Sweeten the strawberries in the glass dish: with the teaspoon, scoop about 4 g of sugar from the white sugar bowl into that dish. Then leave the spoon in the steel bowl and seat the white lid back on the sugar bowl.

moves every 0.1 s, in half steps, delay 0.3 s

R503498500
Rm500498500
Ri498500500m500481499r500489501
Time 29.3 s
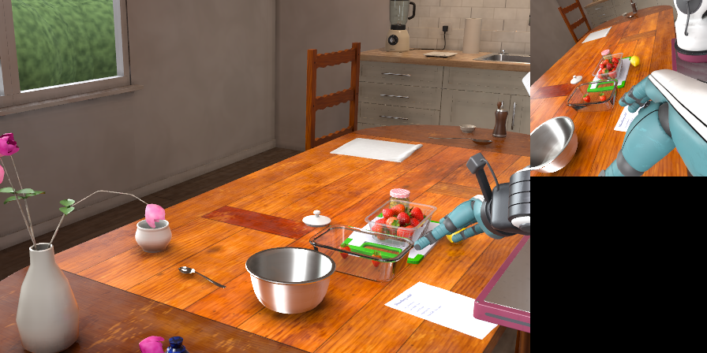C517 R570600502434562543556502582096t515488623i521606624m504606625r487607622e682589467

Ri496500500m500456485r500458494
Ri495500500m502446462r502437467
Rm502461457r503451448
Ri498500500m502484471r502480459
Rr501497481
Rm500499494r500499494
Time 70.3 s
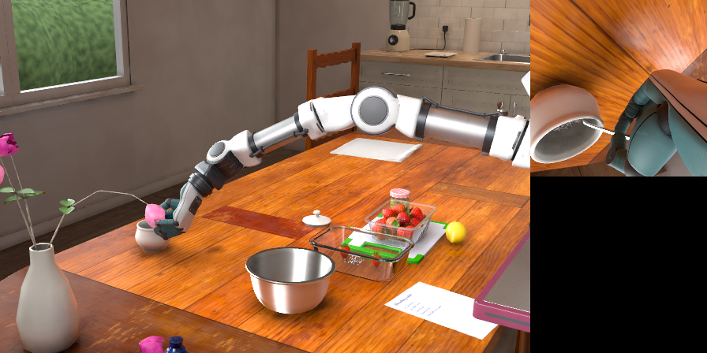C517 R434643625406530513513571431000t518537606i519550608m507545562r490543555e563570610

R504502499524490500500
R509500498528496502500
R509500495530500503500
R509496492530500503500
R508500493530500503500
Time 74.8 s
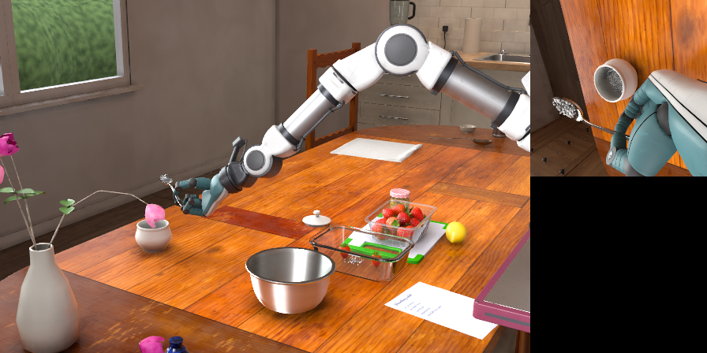C517 R449622618401500490496590543000t518538606i519550608m507545562r490543555e572537598

R601492491499480498500t501510495i502491494
R603496490499478498500t501510494i502490493
R603498490499478498500t501511494
R603498490499480498500e576482569
R600498490499480498500i502489493e577486563
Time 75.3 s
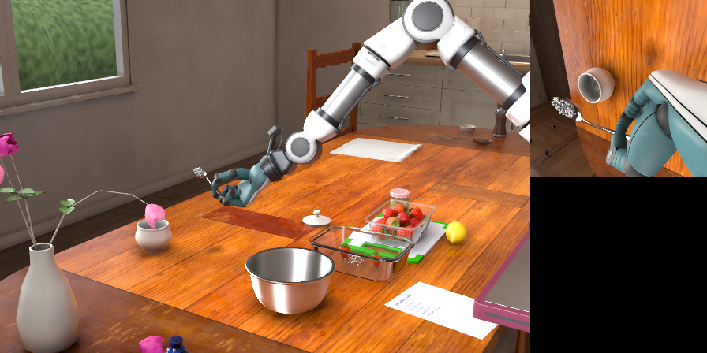C517 R472618616403502476491591541000t518538606i519550608m507545562r490543555e589524615

R603496490499478498500e582490564
R603498490497478500500e585496564
R603498490496480498500e588502564
R603498490497480497500e592506563
R601498491499478498500e597512562
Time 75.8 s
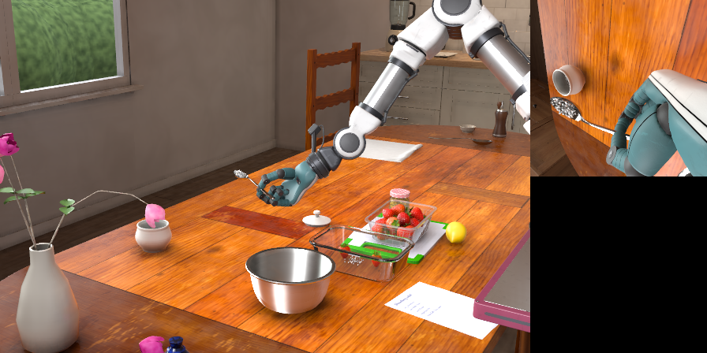C517 R499618613409503459486592538000t518538606i519550607m507545562r490543555e608519631

R604498491499478498500e604520563
R600498490499480498500e608528562
R603498490499480498500e619538563
R601498488497480500500e626550562
R601498491497478500500e639568562
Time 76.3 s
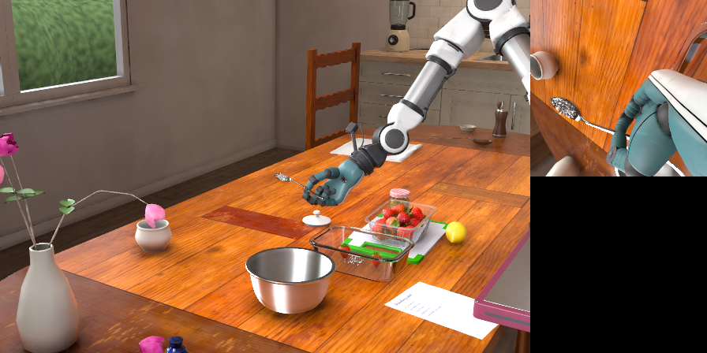C517 R526618610418504443482593533000t518538606i519550607m507545562r490543555e632519646

R600498490499478498500e652592561
R603498493499480498500e666618559
R600498490497480497500e664636545
R591502489498480494500e644634528
R577506491496482490500
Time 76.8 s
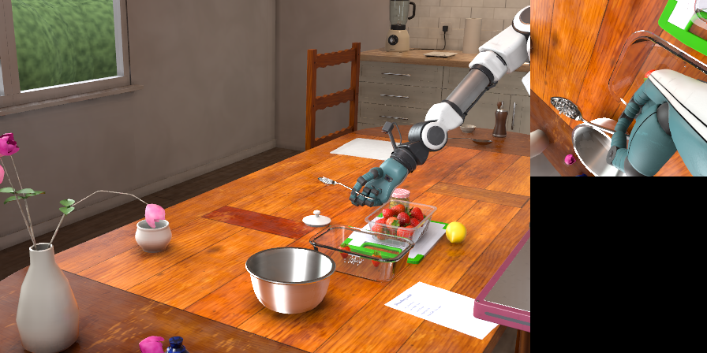C517 R553618608429505430478593528000t518538606i519550607m507545562r490543555e665531660

R555512497494484481500
R537516500492486473500
R523520501492488467500
R517524501492488464500e468502512
R513524502494490463500e458496513
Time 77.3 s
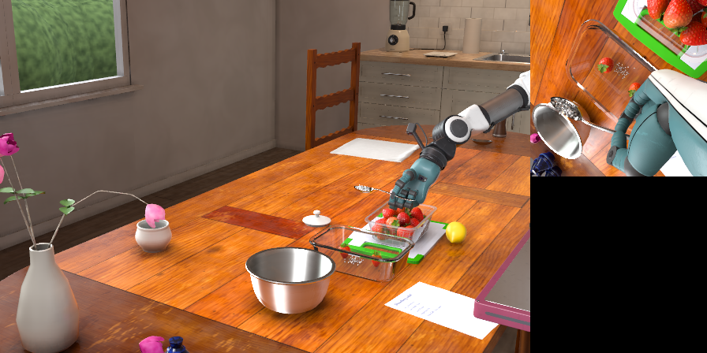C517 R574620607441509420484596522000t518538606i519550607m507545562r490543555e696557666

R511522504494490463500
R508520503495488464500
R505516503497488463500t501509495i502490494
R503510503500486463500t501510495i502489493
R498506504501486465500e426482506
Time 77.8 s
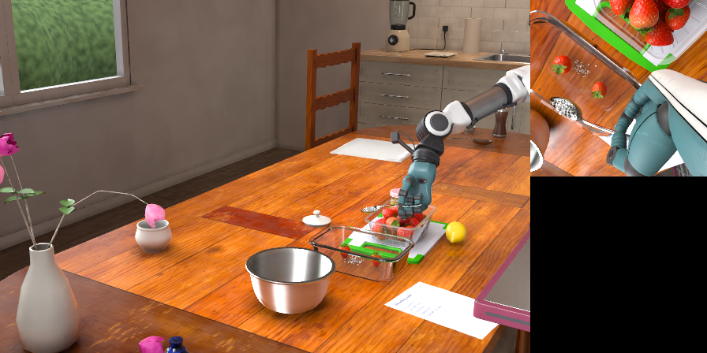C517 R579628608454521414515598516000t518538606i519550607m507545562r490543555e689557669

R494504505502486466500e423486506
R491500505504484465500e416480502
R487494503507482465500t501509495i501490494e407476497
R483490502508482467500t502511494i502489493
R481488503508482467500
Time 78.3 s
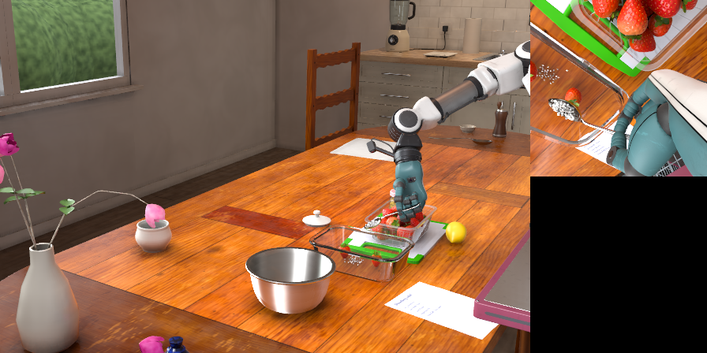C517 R579631610473533410543588520000t518538606i520550608m507545562r490543555e671552671

R481490503506482468500
R481490503508482467500
R481490503508480467500e409502484
R481490503508480467500t501509495i502491494e410510483
R481492503508482467500t501511494i502490492
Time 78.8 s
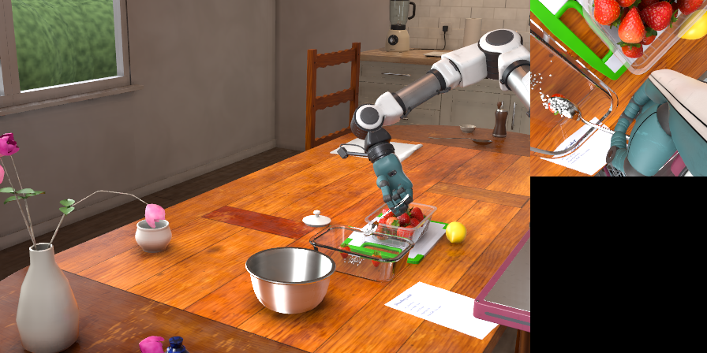C517 R576629611500543410563570533000t518538606i519550608m507545562r490543555e647546668

R482492500508482467500
R483492502506482468500i502490493
R489494499504488480500t501509495
R497496497502496493500t502511494
Rt501509495i501491494
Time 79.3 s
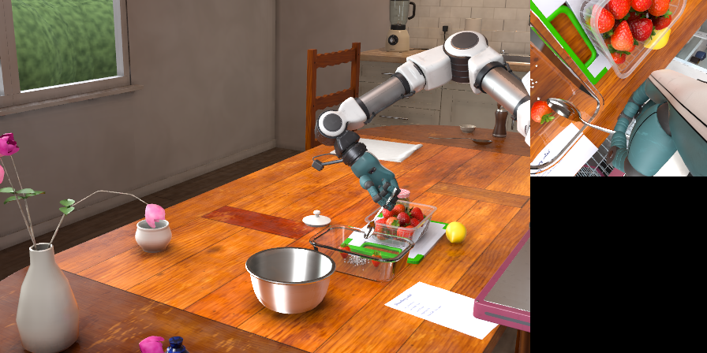C517 R572628613528545415574546549000t518538606i520550607m507545562r490543555e624547662

R500492497t501505498i501494497
R499466496t500504498i500495497e507486496
R496440493501496502500e509470489
R482442479504490507500e494468481
R468462467506486513500t501505498e477476477
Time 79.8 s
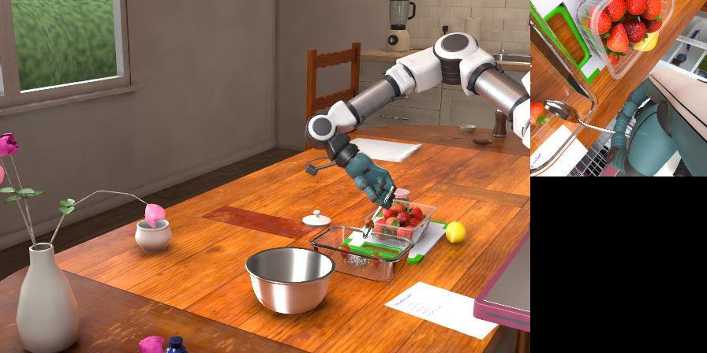C517 R571626613534544417575541552000t518538606i520550608m507545562r490543555e617548660

R475482471504490510500
hold
hold
hold
R500498497
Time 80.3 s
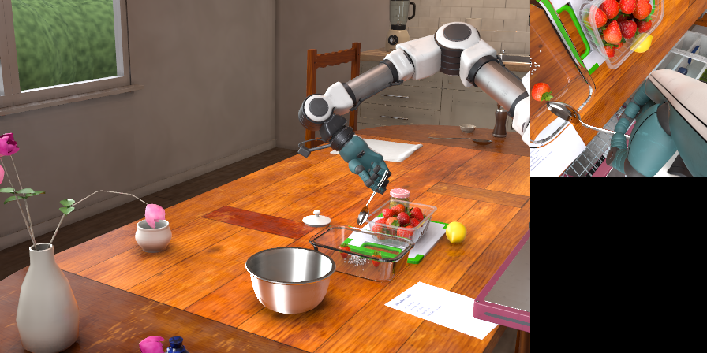C517 R566617608537549421568544559000t518537606i519550608m507545562r490543555e616542655

hold
hold
R499498496
hold
hold
hold
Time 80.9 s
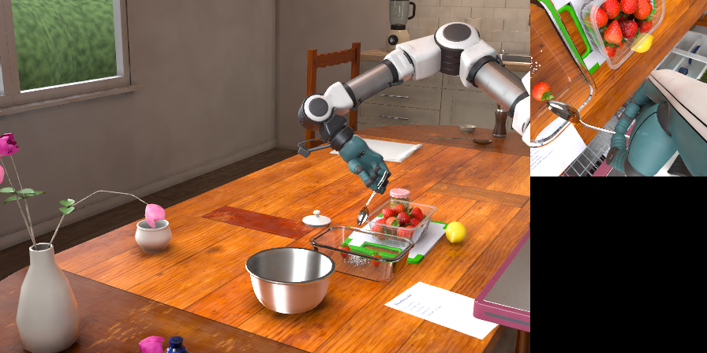C517 R566617608537549421568544559000t518537606i519550608m507545562r490543555e616542655

R479498479507486508500
R459498459512474514500e448494465
R447498445515468517500t501506497e437484452
R448498450516468518500t501505497e440468438
R448498450516468518500t501506497e443468435
R451498450516468518500t501507497i501494496e450480443
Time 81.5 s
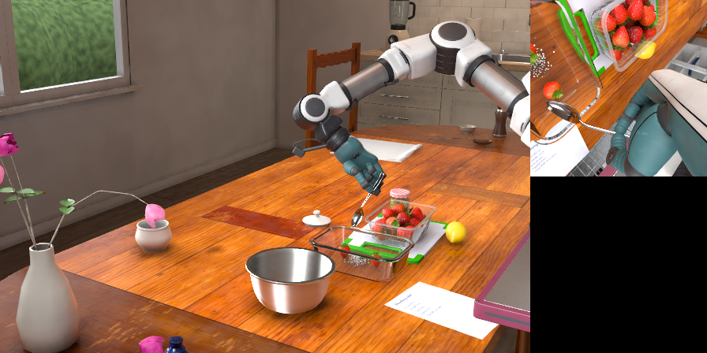C517 R562617604541554426560545566000t518537606i519550608m507545562r490543555e610541652

R451500450516470518500t501506498i501495497e452488449
R452498449516470518500t501507497i502494496e455490449
R454498450516470518500t501506497e457492448
R452498449517470520500e458492446
R452500449520472520500e461492444
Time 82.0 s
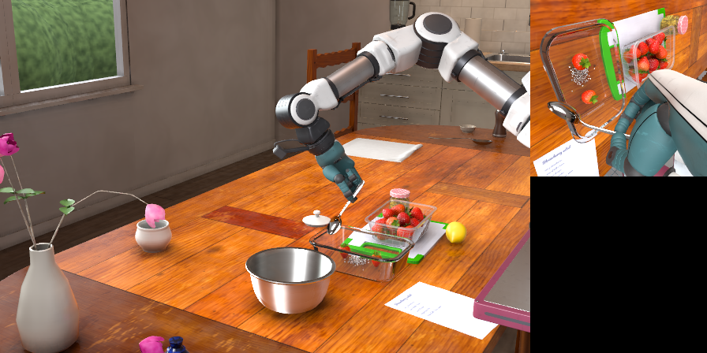C517 R549618592550569448531542586000t518538606i519550608m507545562r490543555e596535636

R454500450520474520500t502507496i497494495e463494442
R455498452520474520500t502508496i497493495e466494442
R455498452520474520500t502506497i498493496e468494443
R456500450520472520500t502508496e469496440
R458504452520474520500i501492494e471498443
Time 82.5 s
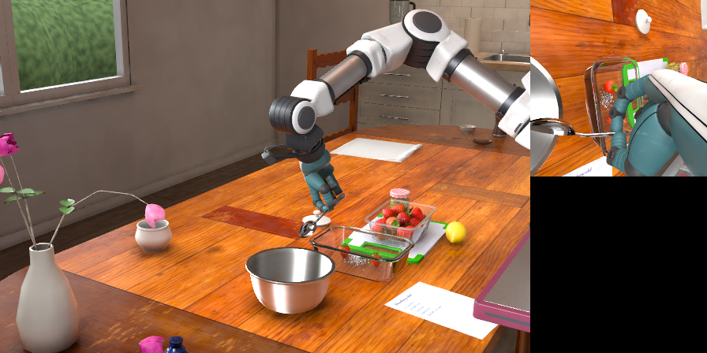C517 R536619580548584473501530595000t518538606i523550607m507545562r490543555e585533622

R462512456519476518500t502510494i501490493e474504449
R467524462516480518500t501509495i500491494e473512457
R480546477509488516500t501510495i501491494e476520476
R490564485506492516500t501509495i501492495e477530489
R496576493502496514500t502510495i502491494e476536497
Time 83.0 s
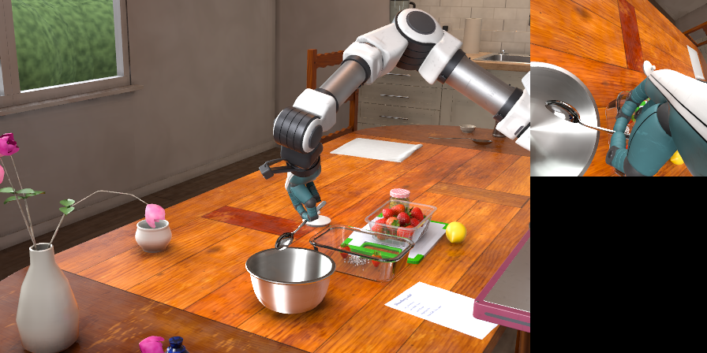C517 R524621569536593499474511596000t519538606i520550607m507545562r490543555e578533606

R500580497499500511500t502509496i501492495e477540501
R503570500498500510500t502508496i501493495e483536505
R504558499498500510500t502509495i502492495e486530505
R504548499499500511500t502510494i502491494e490524504
R504540499499500511500t501506497i501494497
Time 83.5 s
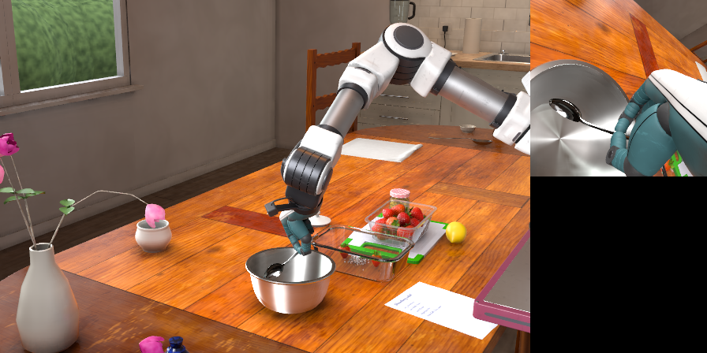C517 R521639566524597506467503594000t519538606i519550607m507545562r490543555e571540603

R504522499498500507500t500502499i500498499
Rt500499500i500501500
Rt500497500i500503500
Rt500495500i499505500
Rt499488499i498518499m500499505r500498504
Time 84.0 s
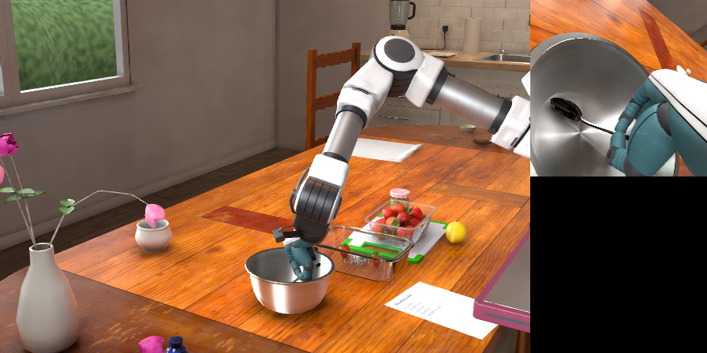C517 R521651566516599504467501594000t519537606i519550608m507545562r490543555e569546603

Rt499489501i498515499m500499506r500497506
Rt499495501i499509500m500500506r500497507
Rm500500506r500499506
Rm500499505r500500504
Rm500499504r500501503
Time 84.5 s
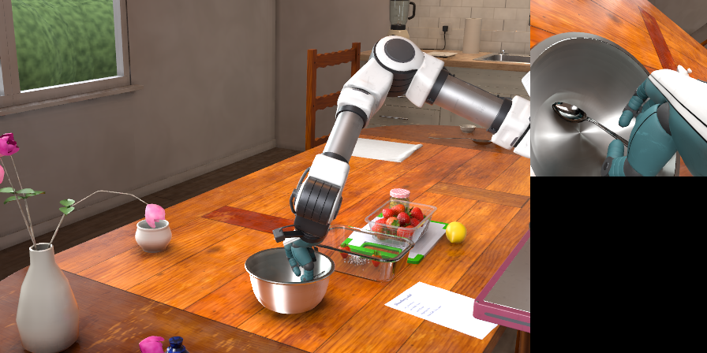C517 R521651566516599504467502594014t518526606i517566607m507544566r490541559e569546604

hold
Rr500500501
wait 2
R503498500
R501496502
R501496502
hold
